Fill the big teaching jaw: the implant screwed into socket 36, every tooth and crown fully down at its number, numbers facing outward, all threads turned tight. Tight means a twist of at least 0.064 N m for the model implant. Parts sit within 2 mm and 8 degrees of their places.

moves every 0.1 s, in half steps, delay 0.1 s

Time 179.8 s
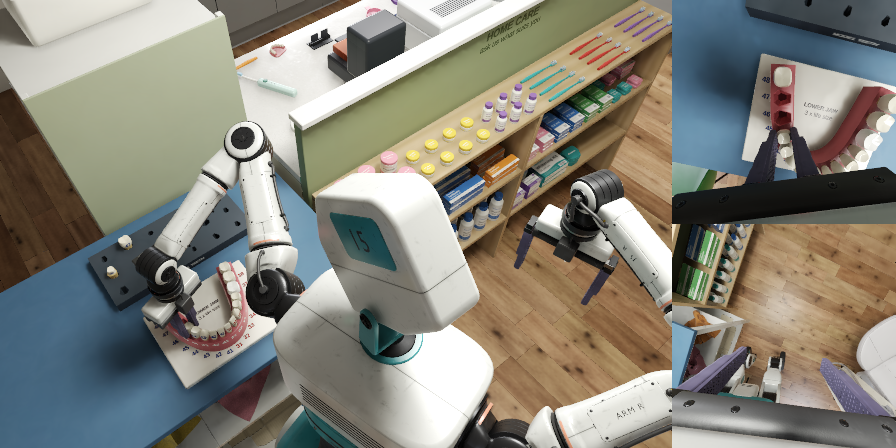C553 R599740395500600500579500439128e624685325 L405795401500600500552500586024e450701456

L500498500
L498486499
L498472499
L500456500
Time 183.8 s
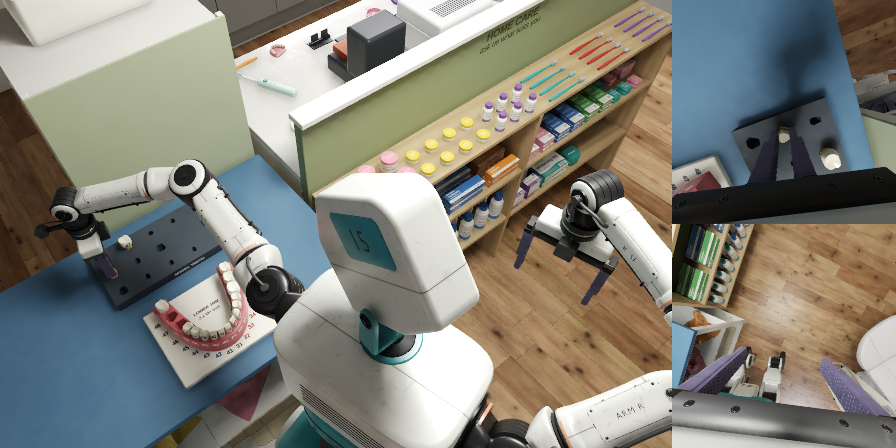C553 R599740395500600500579500439128e624685325 L345799446500600500457500590018e419718446

L500468500
L500442500
L503420500
L510414493500506500500
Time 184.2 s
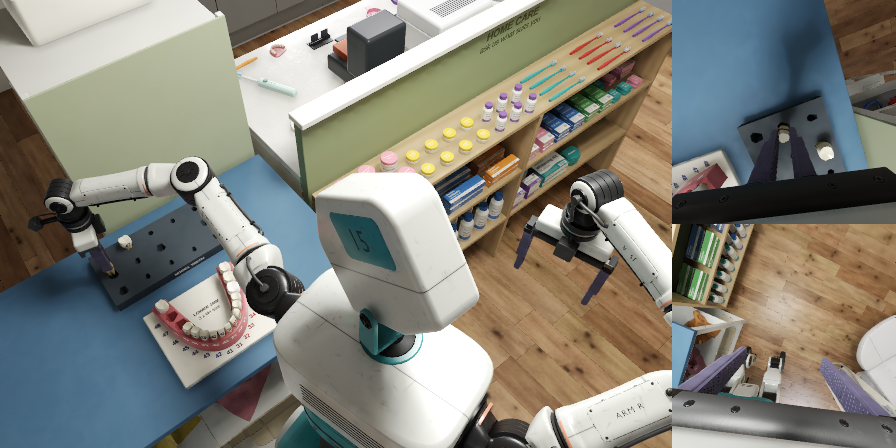C553 R599740395500600500579500439128e624685325 L346787446500600500457500590018e421715447

L524422481500514500500
L545446466500526500500e539482521
L564472451498538499500
L582490437498548499500
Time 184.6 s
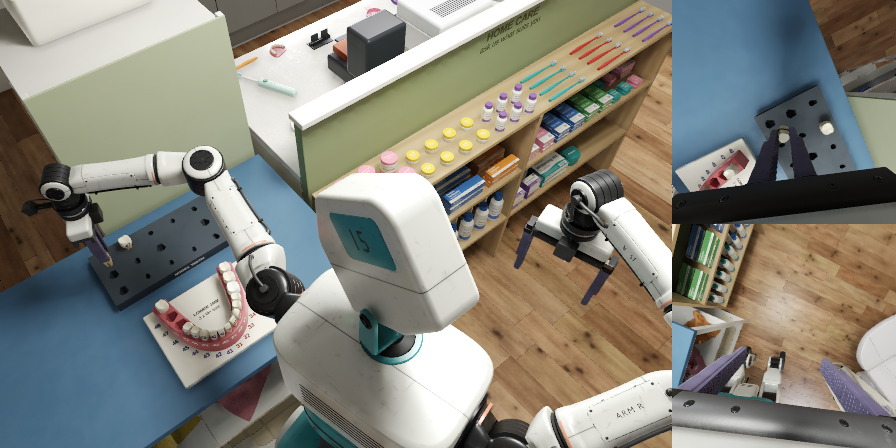C553 R599740395500600500579500439128e624685325 L355775439499600501475499597018e429711451

L595498426498556499500
L601500421497560498500
L601500421497560498500
L601502421497560498500
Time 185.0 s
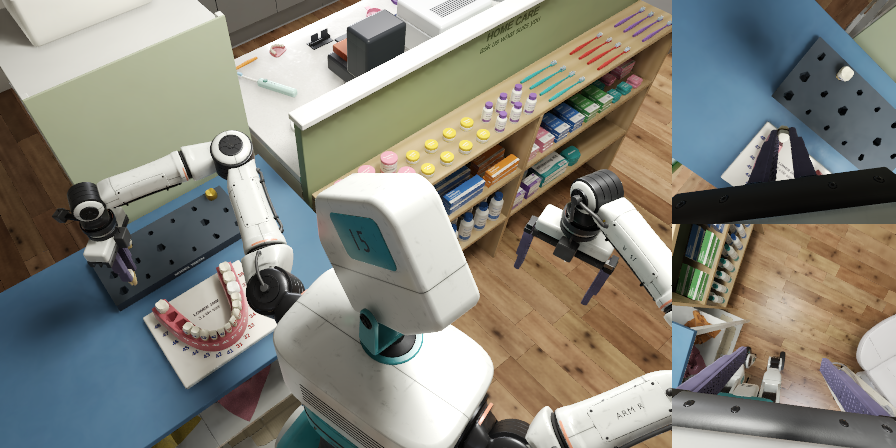C553 R599740395500600500579500439128e624685325 L373775425499600501512499599018e441707455

L600504422497558498500
L589504431497552498500e535488503
L573506442497544498500
L550508460498532496500
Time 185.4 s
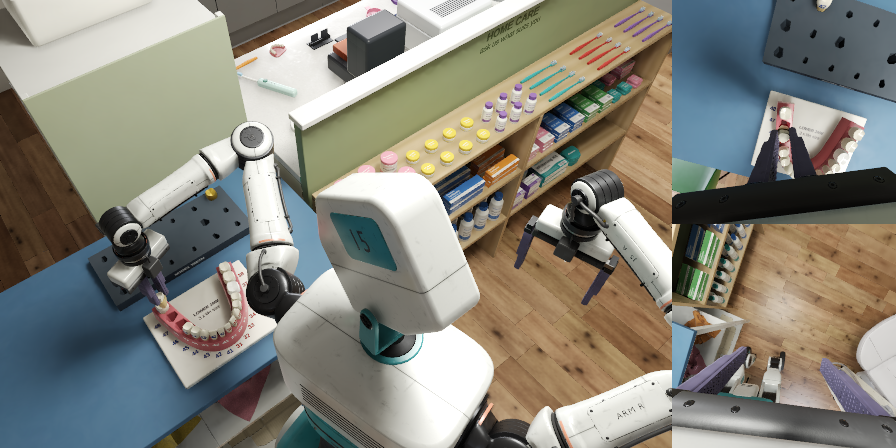C553 R599740395500600500579500439128e624685325 L395775409499600501554500584018e453702456

L531510476498518496500
L515506486498508499500
hold
hold
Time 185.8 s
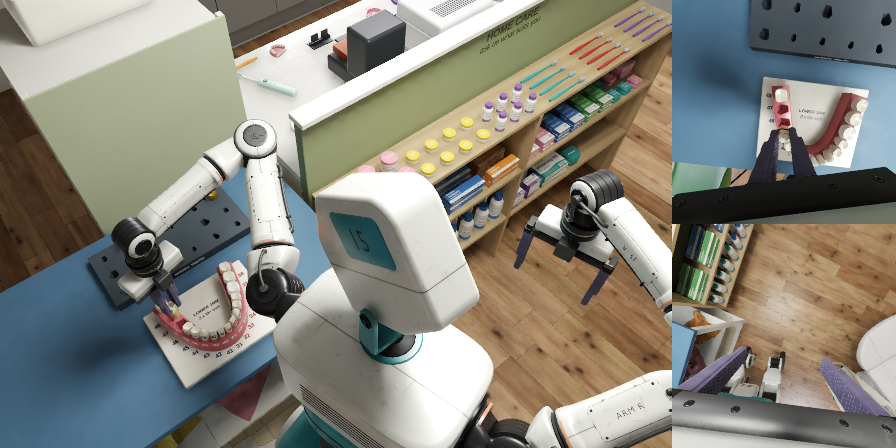C553 R599740395500600500579500439128e624685325 L399776405500600500561500579018e454701456

hold
L500518500498500499500
L500538500
L498550499
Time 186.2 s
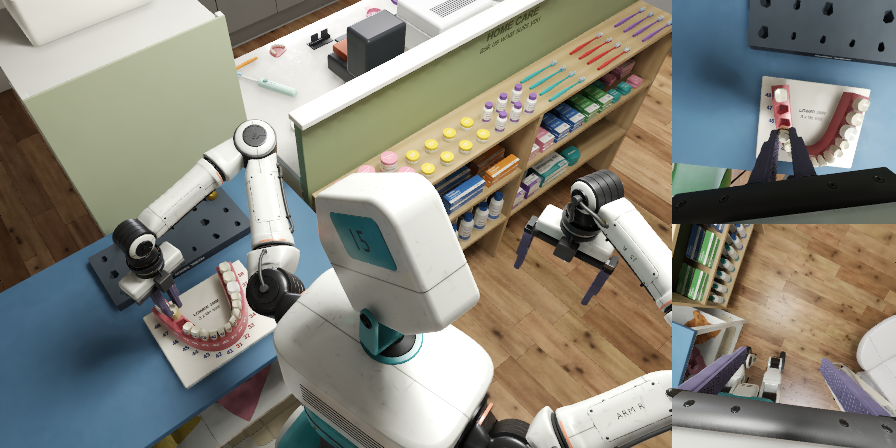C553 R599740395500600500579500439128e624685325 L399780405501600500561500579018e453701456

L500554500
L500548500
L500538500
L500528500
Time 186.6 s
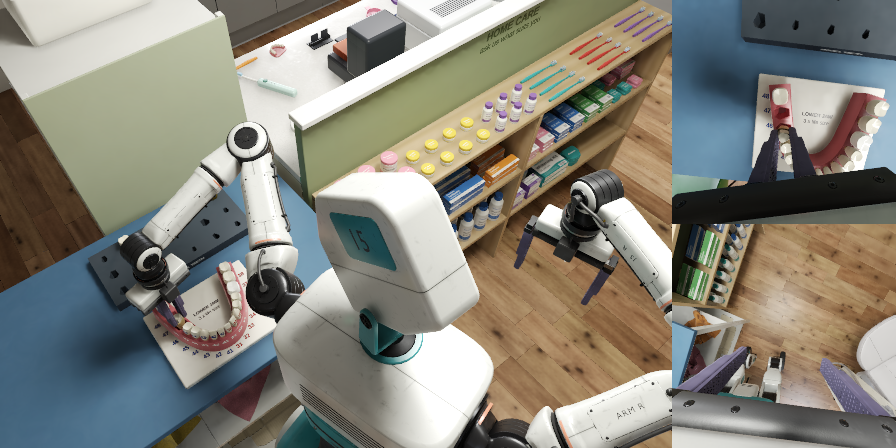C553 R599740395500600500579500439128e624685325 L399791405501600500561500579018e450702456

L500520500
L500514500
L500512500
L500508500
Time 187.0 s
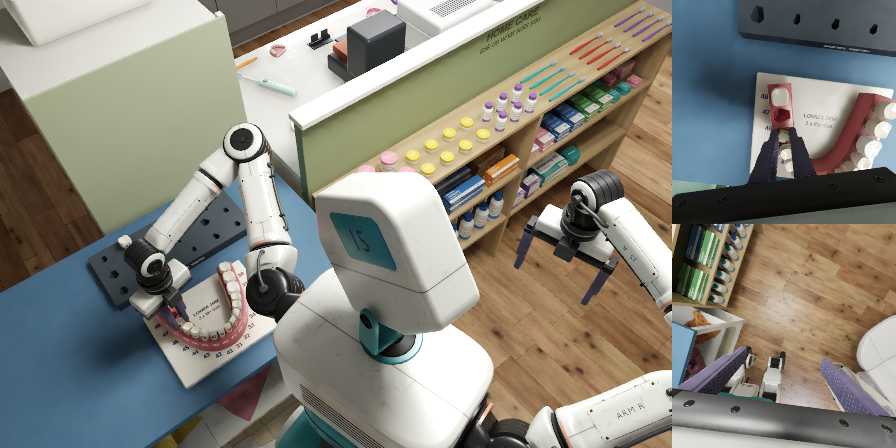C553 R599740395500600500579500439128e624685325 L399795405500600500561500579018e449703456

L500504500
L500502500
hold
hold
L500504500500500500510
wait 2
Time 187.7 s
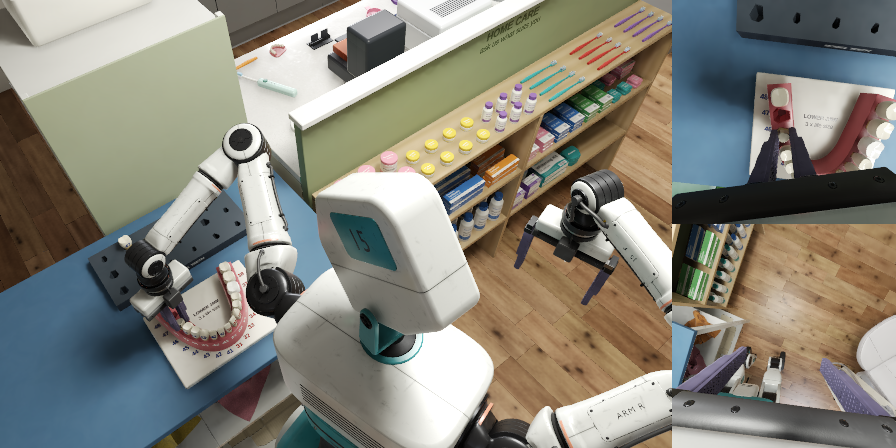C553 R599740395500600500579500439128e624685325 L399795405500600500561500579018e449703456

hold
hold
L500498500
L500492500
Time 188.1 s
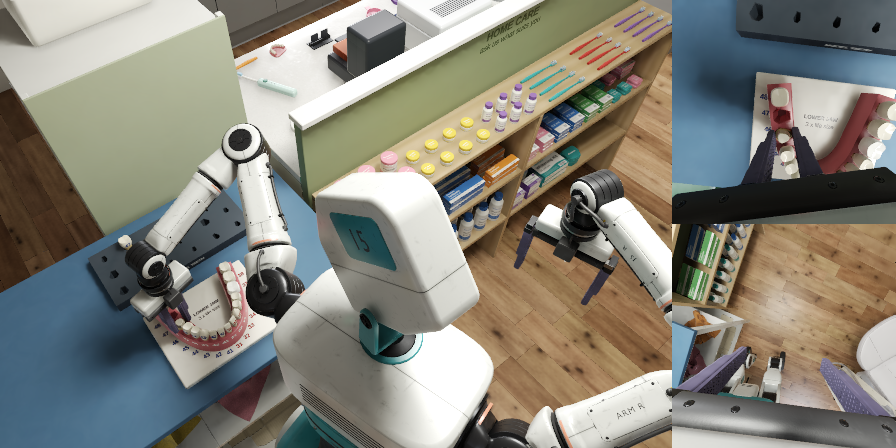C553 R599740395500600500579500439128e624685325 L399795405500600500561500579028e448703456

L500482500
L500466500
L500450500
L499454502
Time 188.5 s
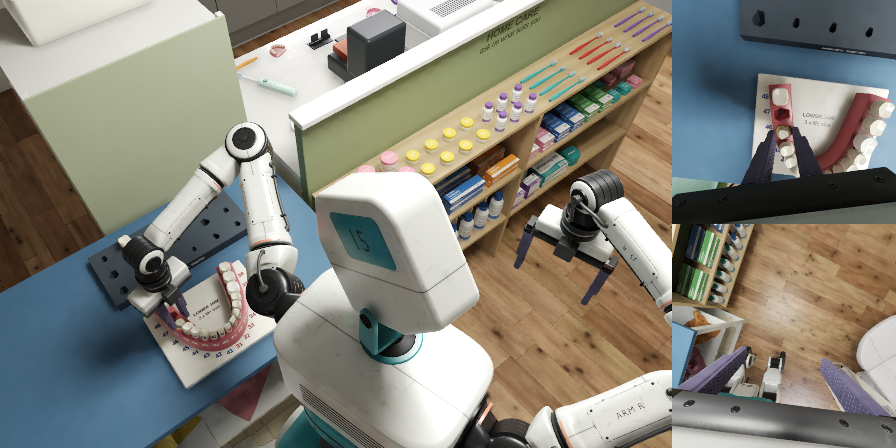C553 R599740395500600500579500439128e624685325 L399790405500600500561500579028e450702456

L498472503498498499500
L489486514498490499516
L476496529500482500500
L463500547500472500500
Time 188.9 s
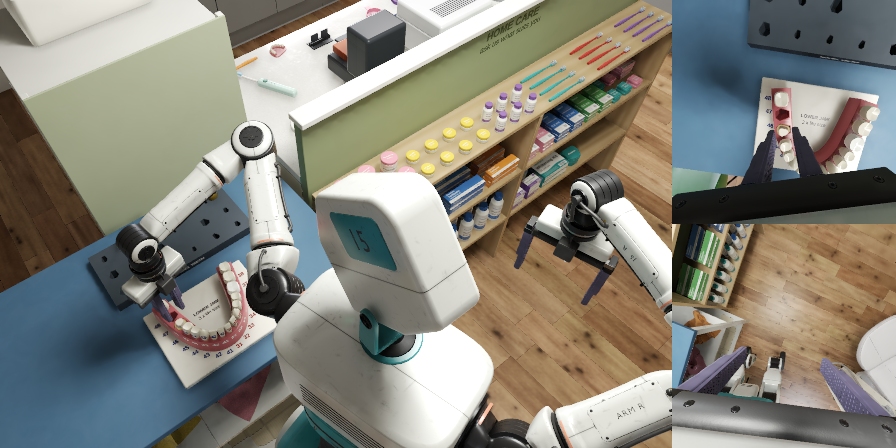C553 R599740395500600500579500439128e624685325 L396784409500600499555500583028e453702456

L448500566500460500500
L437500581502450501500
L430500590502444501500
L430500595502442501500
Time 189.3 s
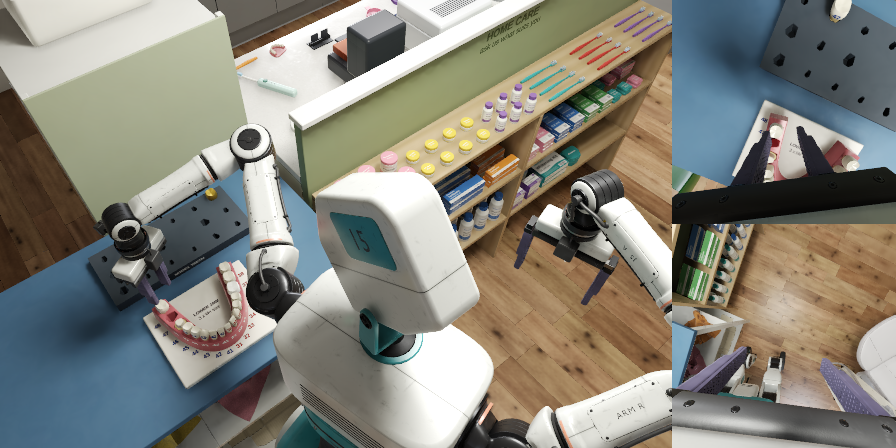C553 R599740395500600500579500439128e624685325 L383784425501600499523501597044e450706457

L428500596502442501500
L427502595502442501500
L427502595502442501500
L426500592502442501500
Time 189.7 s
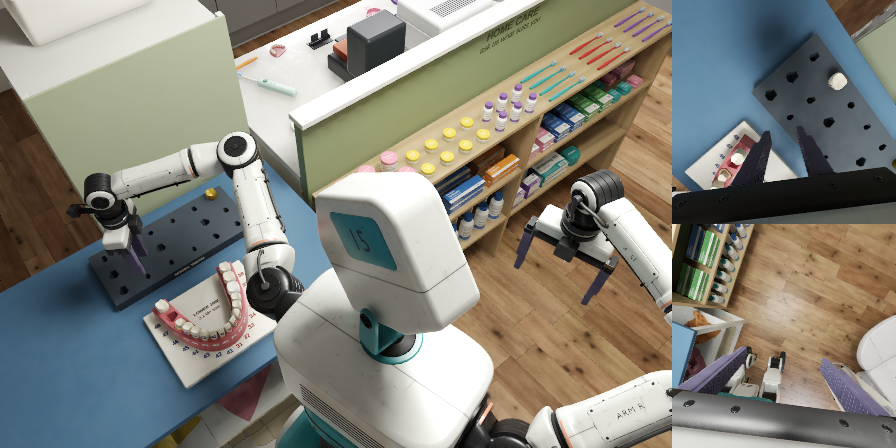C553 R599740395500600500579500439128e624685325 L368784446501600499480501598044e441710456

L426500592503444502500
L434508585503448502500
L443518573503456502500
L457520555503466502500
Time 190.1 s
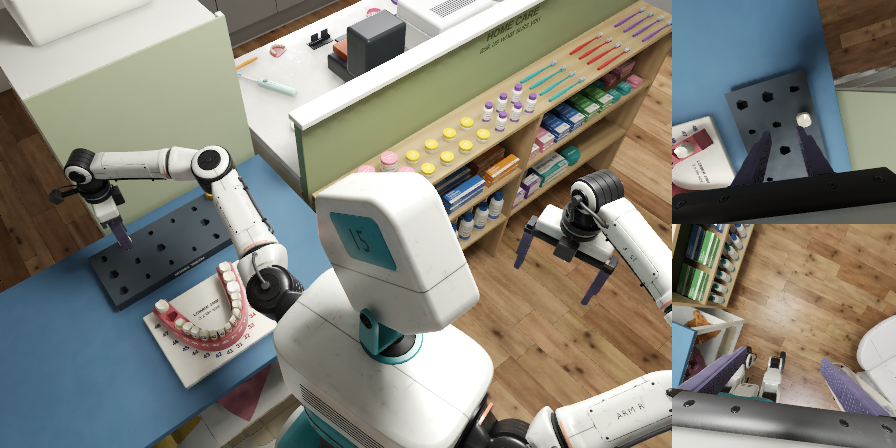C553 R599740395500600500579500439128e624685325 L354786464501600499445501583044e427716450

L471518536502478501500
L483512520502488501500
hold
hold
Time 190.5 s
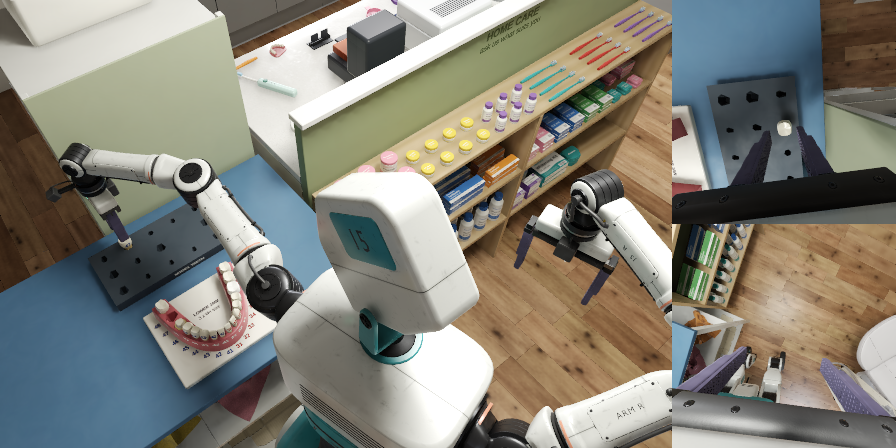C553 R599740395500600500579500439128e624685325 L350789469501600499436501577044e421718447

hold
hold
L500514500502500501500
L502530501502498501500
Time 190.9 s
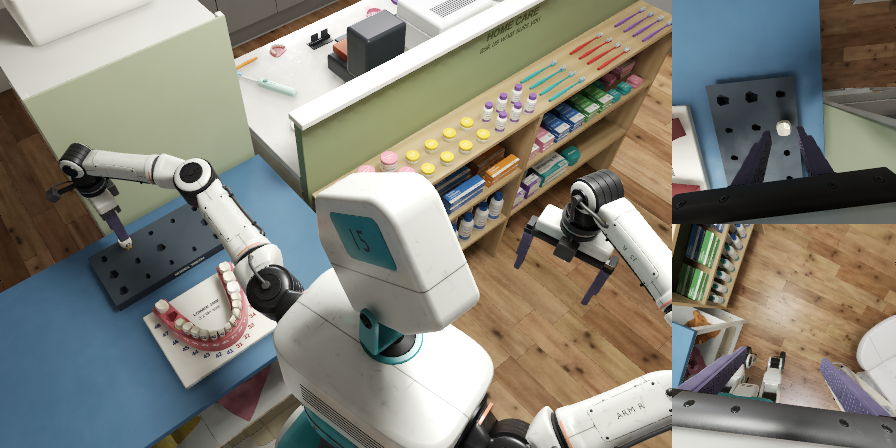C553 R599740395500600500579500439128e624685325 L350790469500600500436500577044e421719447

L502540501
L500542500
L498534499
L500522500
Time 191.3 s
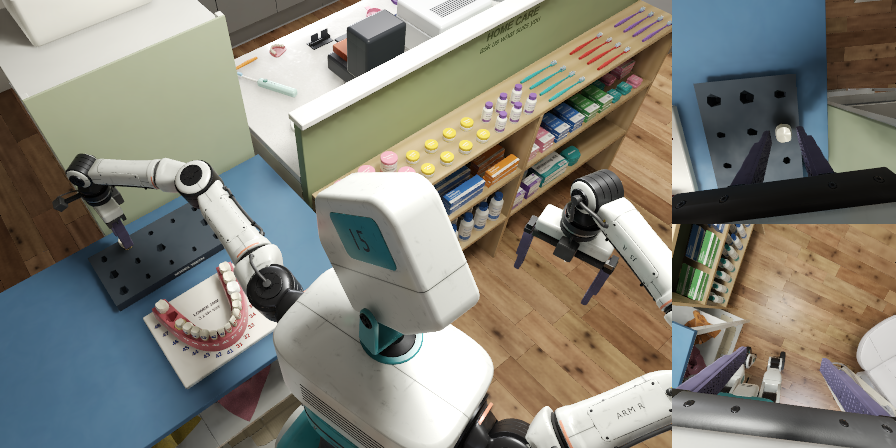C553 R599740395500600500579500439128e624685325 L350798469500600501435500576044e421721447

L500514500
L500508500500500500460
L500504500500500500460
L500502500500500500460
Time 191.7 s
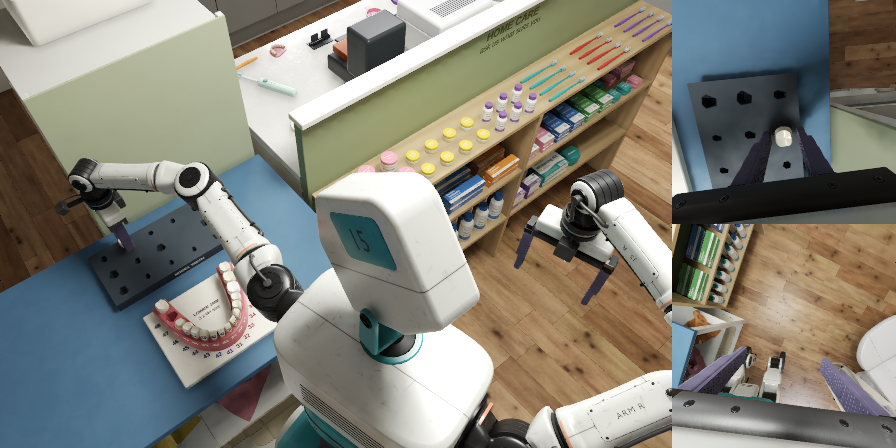C553 R599740395500600500579500439128e624685325 L350800469500600501435500576044e421721447

L500500500500500500464
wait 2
L500498500
L500488500
L502472501
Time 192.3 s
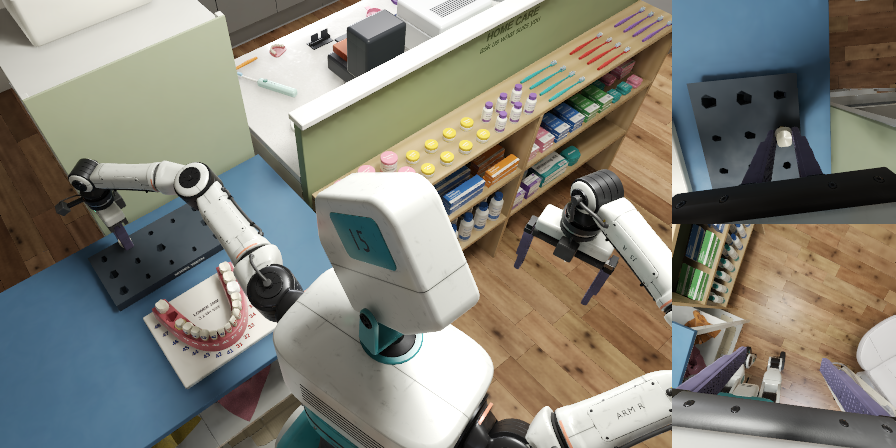C553 R599740395500600500579500439128e624685325 L350800469500600500435500576028e421721447

L502448501
L501426498
L506418492500506500500
L512422484500512500500
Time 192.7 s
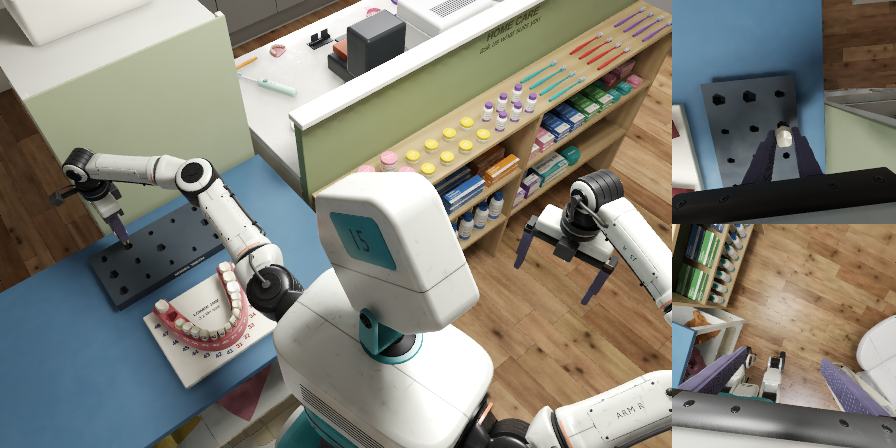C553 R599740395500600500579500439128e624685325 L350789469500600501435500576028e422718448

L525440466500524500500e537478517
L538462446500536500500e551484525
L552482427498550499500
L563496412498560499500
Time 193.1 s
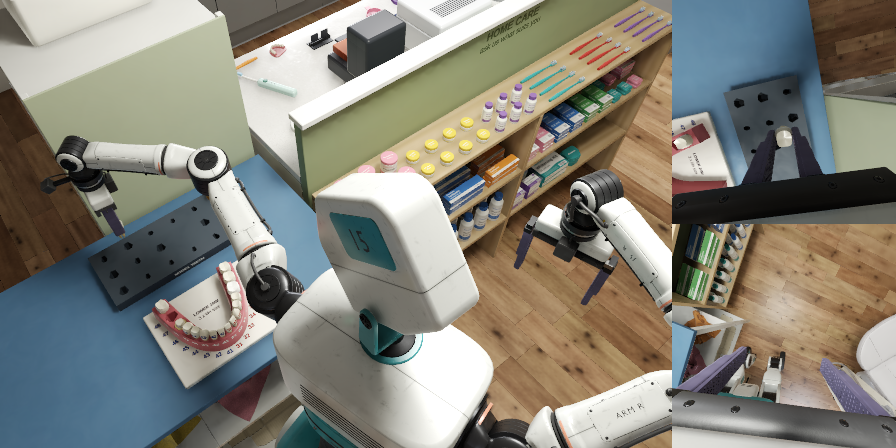C553 R599740395500600500579500439128e624685325 L356776460499600502453498588028e433712453

L570502405497566500500
L573502402496568499500
L571502401496568499500
L571502401497568498500
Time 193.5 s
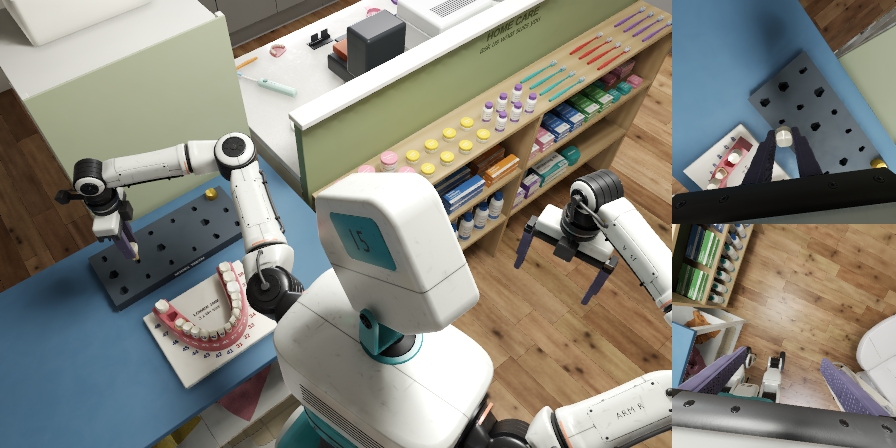C553 R599740395500600500579500439128e624685325 L369776442499600502494498600028e444709456

L571502401497566498500
L568502406497564498500
L559508417497556498500
L550516433497546498500
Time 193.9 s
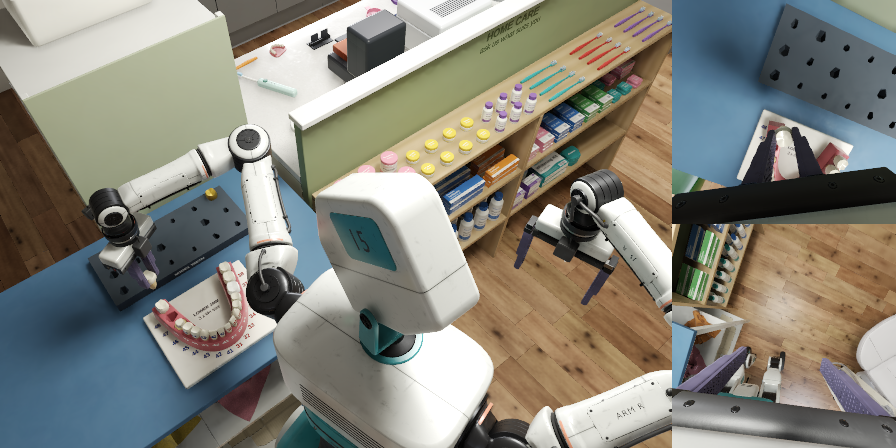C553 R599740395500600500579500439128e624685325 L386776420500600501547499588028e451703456

L533518452498534499500
L522514471498520499500
L511508486498508499500
hold
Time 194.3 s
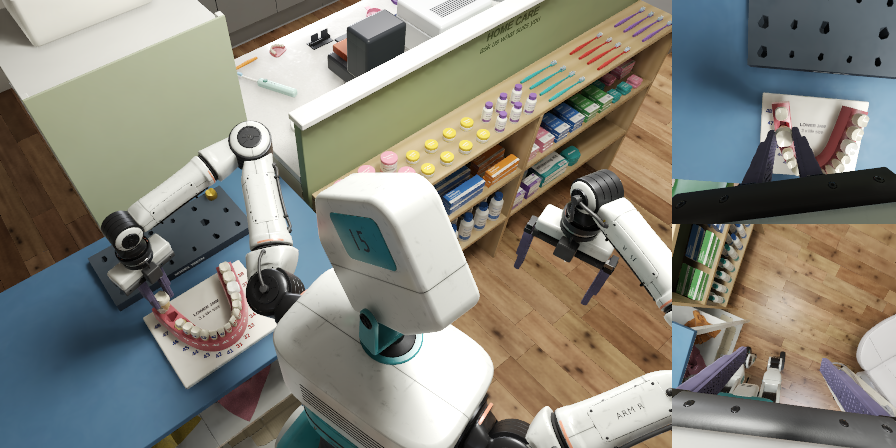C553 R599740395500600500579500439128e624685325 L392779411500600501564499577028e451702456

hold
hold
L498508499
L498518499499502502500
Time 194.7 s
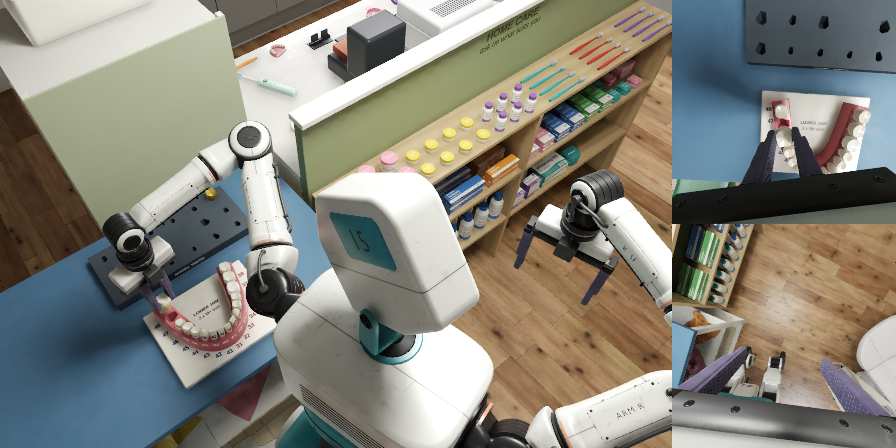C553 R599740395500600500579500439128e624685325 L392779411501600501565499576028e451702456

L498526499
L500532500499500502500
L500538500
L500542500
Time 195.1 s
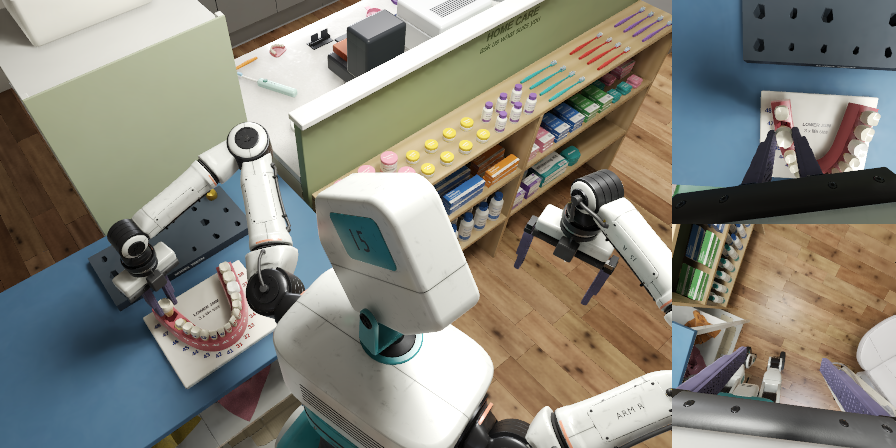C553 R599740395500600500579500439128e624685325 L392787411500600500565500576028e450703456

L500538500
L500528500
L500520500
L500514500
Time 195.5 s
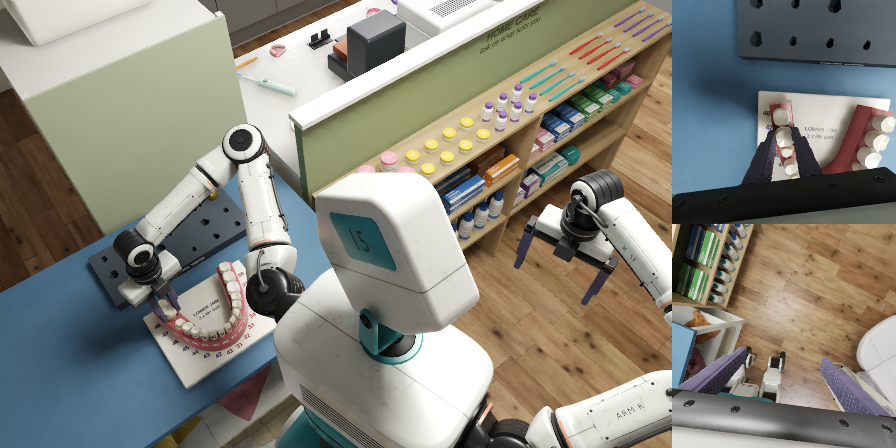C553 R599740395500600500579500439128e624685325 L392794410500600500565500576028e448704456

L500510500
L500508500
hold
hold
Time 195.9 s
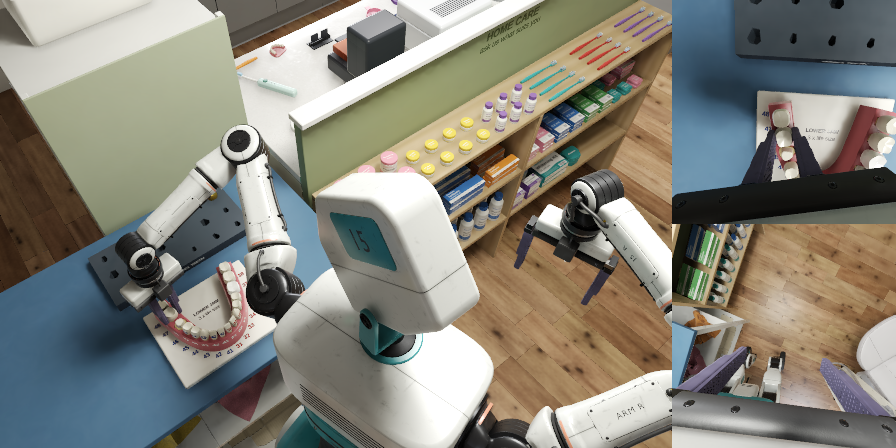C553 R599740395500600500579500439128e624685325 L392795410500600500565500576028e448704456

hold
L500502500500500500511
hold
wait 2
L500492500e502506501
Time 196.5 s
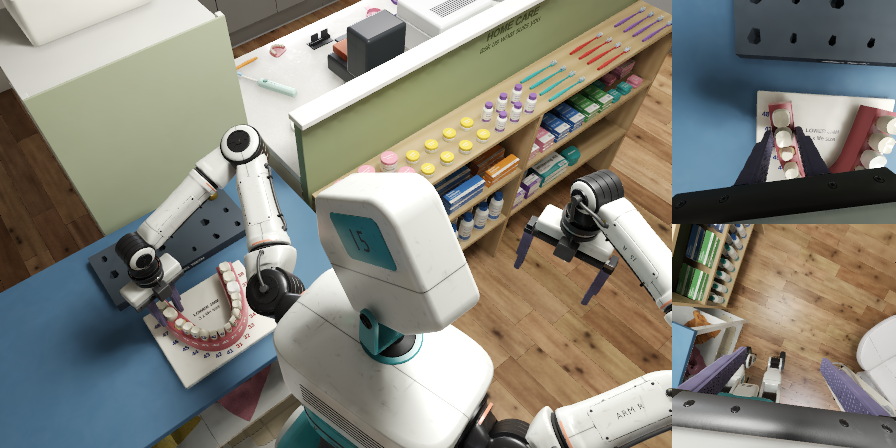C553 R599740395500600500579500439128e624685325 L392795410500600500565500576039e447704456

L500480500
L499464502
L500450500
L500454503
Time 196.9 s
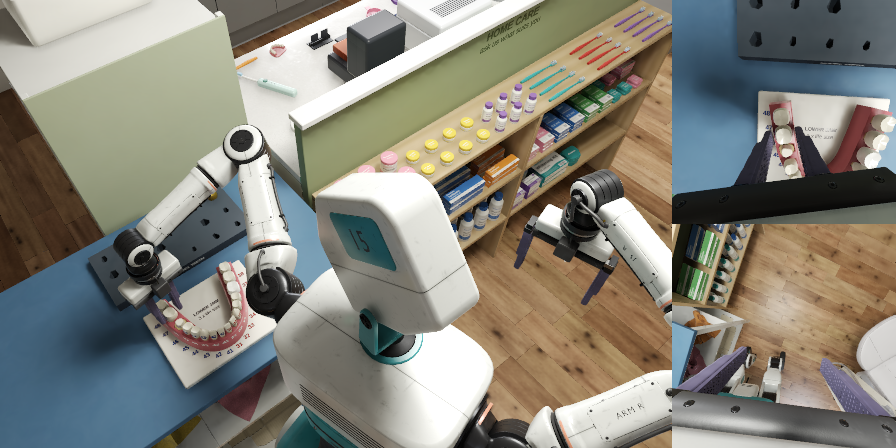C553 R599740395500600500579500439128e624685325 L392790411500600500565500576039e450704456

L501472508
L502490524500500500506
L504498545502502501500
L506500572
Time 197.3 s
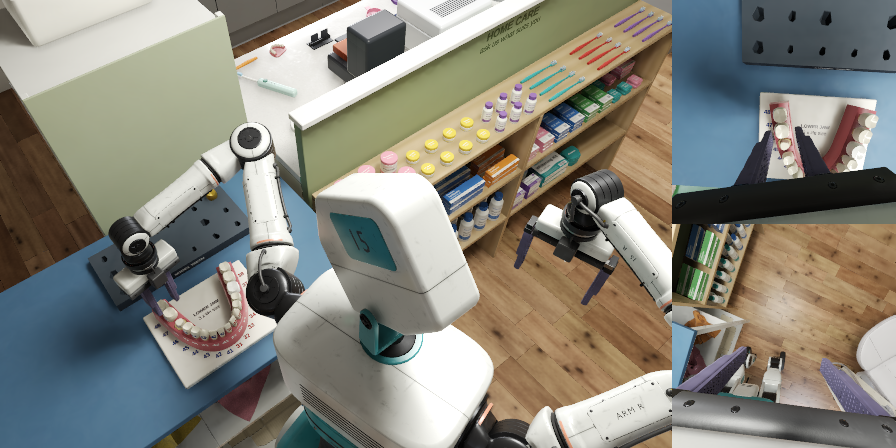C553 R599740395500600500579500439128e624685325 L392784413500600500565500576039e453703457

L510500597502502501500
L510500614503504502500
L510500620503504502500
L511500623503504502500
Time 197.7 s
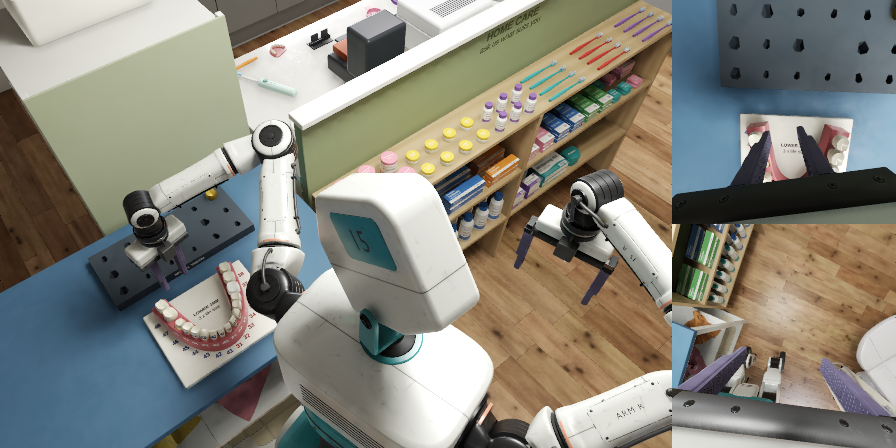C553 R599740395500600500579500439128e624685325 L394784433498600501567500574045e465703458

L512500624504504501500
L512498624506504502500
L511498623505504504500
L512500624505504504500
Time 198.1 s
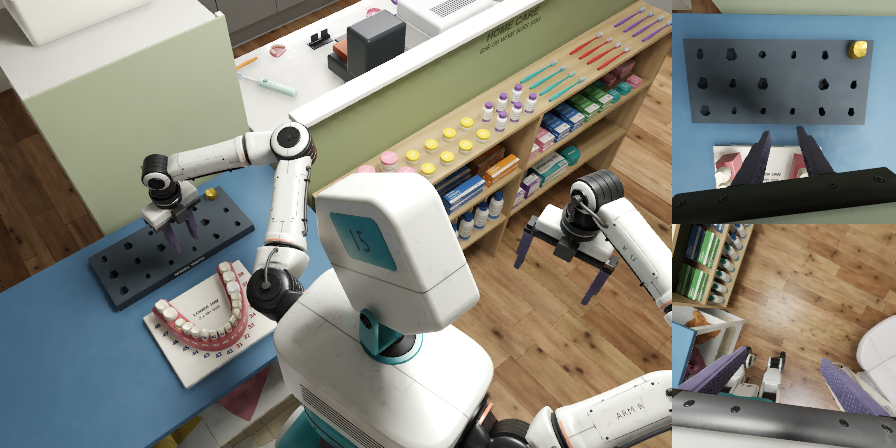C553 R599740395500600500579500439128e624685325 L397784459497600503569500572045e473705458

L512500624
L511500623506504502500
L509500622506504502500
L508506613506502502500
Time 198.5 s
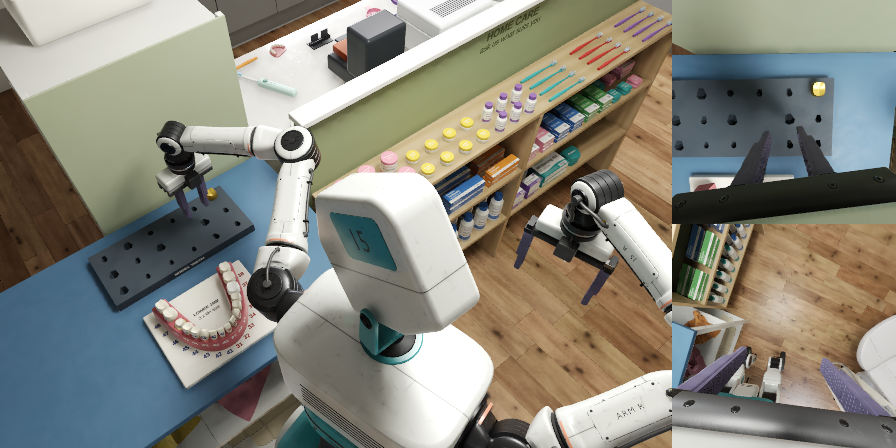C553 R599740395500600500579500439128e624685325 L400784490495600505571500570045e472710459

L507516598503502502500
L505520574503502502500
L503520547504502501500
L499512524
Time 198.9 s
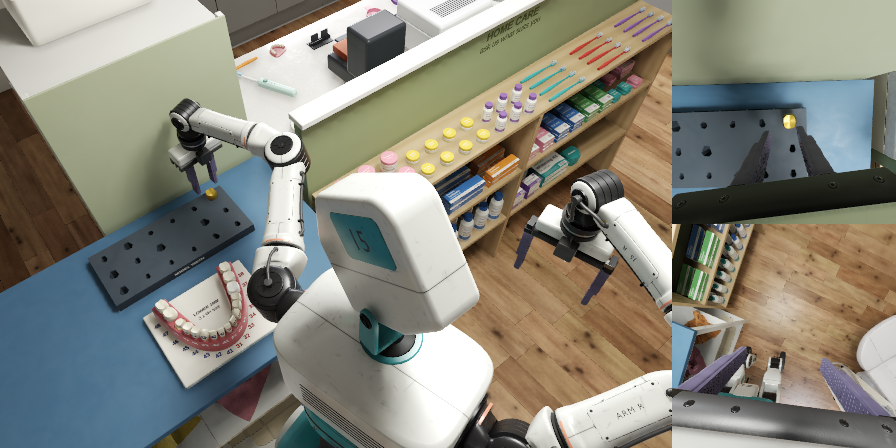C553 R599740395500600500579500439128e624685325 L402788509494600506572500569045e467715461

L497504510
hold
hold
hold
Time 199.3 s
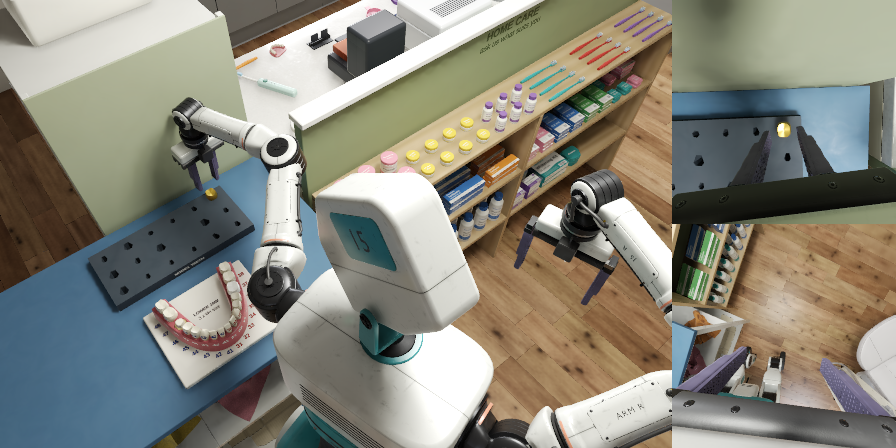C553 R599740395500600500579500439128e624685325 L402789511494600508573499569045e466716461

L500516497500510500500
L501536496499516502500
L500548497499512502500
L501552498
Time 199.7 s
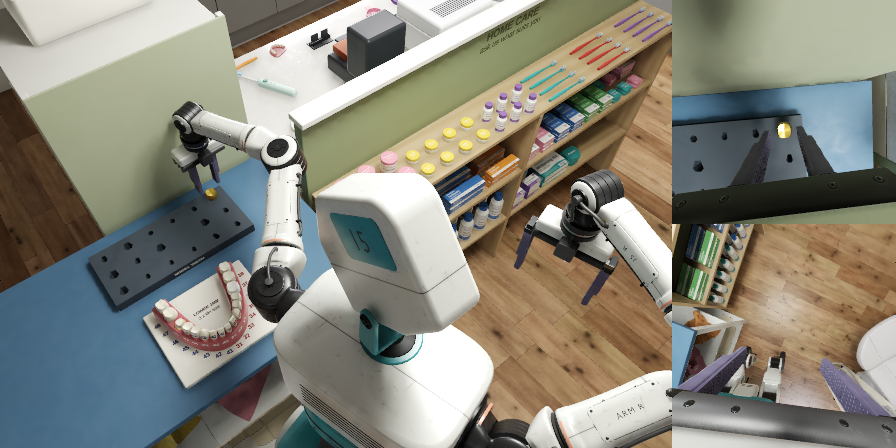C553 R599740395500600500579500439128e624685325 L402794510494599508577500563045e466719461

L498542499
L498526499
L500516500
L500510500500500500460
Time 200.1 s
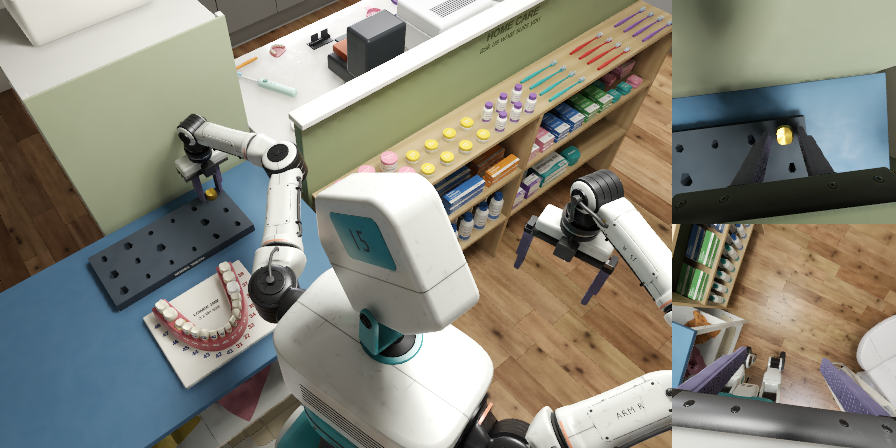C553 R599740395500600500579500439128e624685325 L402802510494600508578500563045e466722461

L500504500500500500460
L500500500500500500460
hold
hold
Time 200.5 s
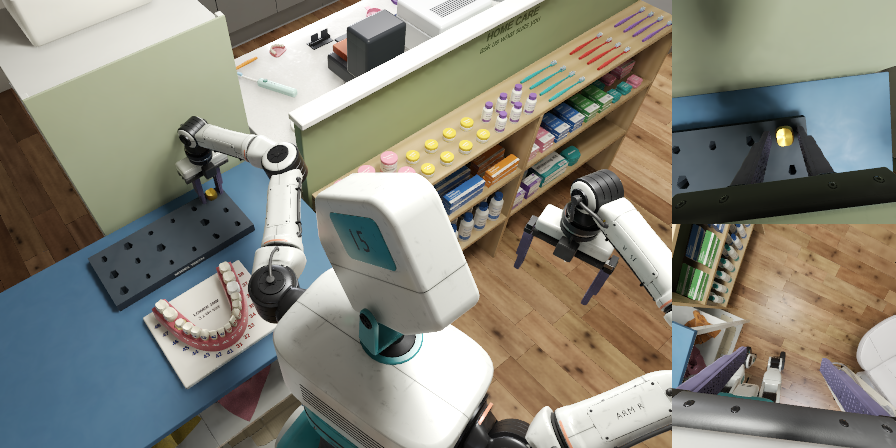C553 R599740395500600500579500439128e624685325 L402802510494600508578500563045e466722461

L500500500500500500490
L500498500500500500490
L500486500500500500490
L500470500
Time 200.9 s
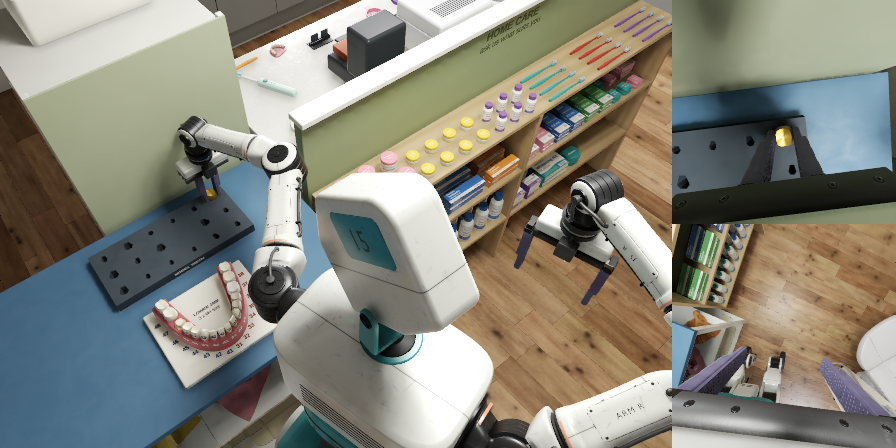C553 R599740395500600500579500439128e624685325 L402801510494600508578500563029e466722461

L500444500
L500424497500498500500
L500428487500490500500
L500444477500480500500
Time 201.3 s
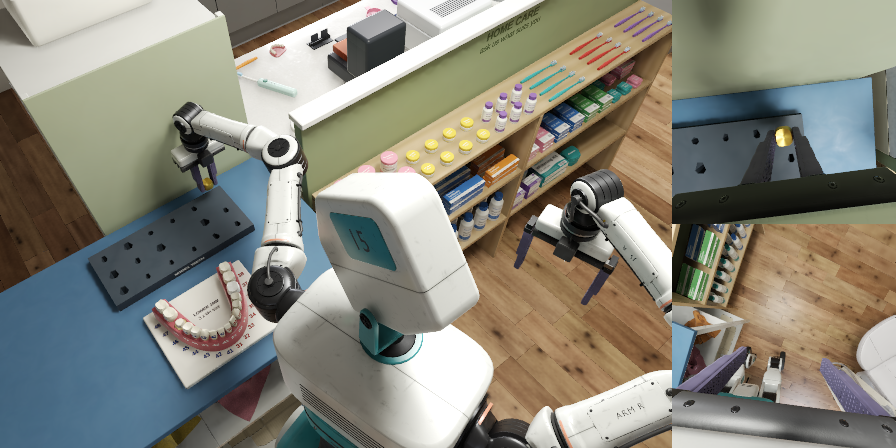C553 R599740395500600500579500439128e624685325 L401787509494599508576500565029e467715460

L499468462500464500500
L496488445498448499500
L497498430498436499500
L496500422498430499500
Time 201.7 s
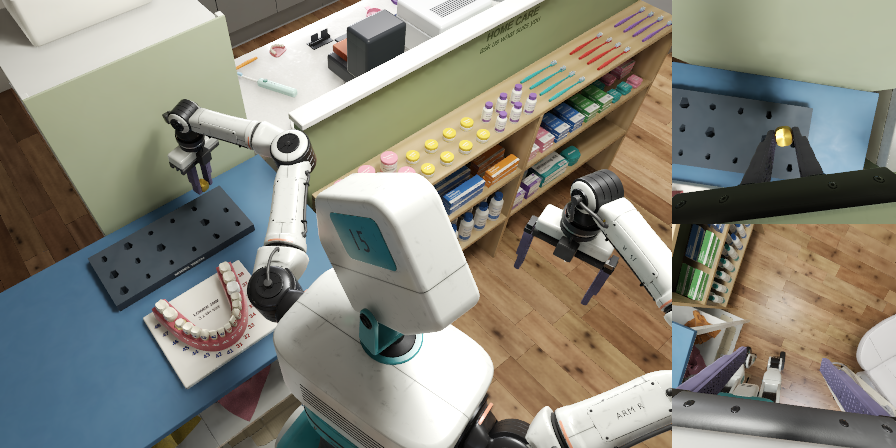C553 R599740395500600500579500439128e624685325 L401783500492599506553499585029e471712460

L497502418497426500500
L497502418497426500500
L497500418498426499500e521512498
L497500418498426499500e513512500
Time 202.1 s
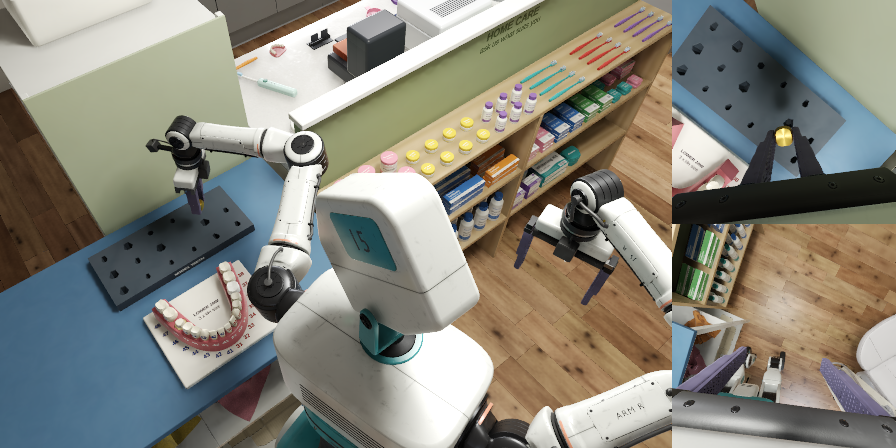C553 R599740395500600500579500439128e624685325 L400783480490600500493499600029e479713459

L497500418497426500500e510512500
L498500419498426499500e504510501
L498500419500426500500
L497500418498426499500
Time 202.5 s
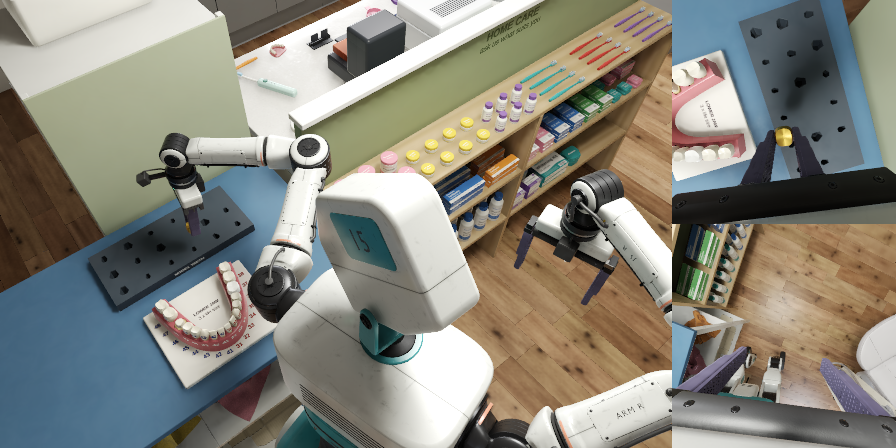C553 R599740395500600500579500439128e624685325 L400783462491600495441499581029e480716459

L498500419498426499500
L498500419498426499500
L500500420498426499500
L500502420498426499500
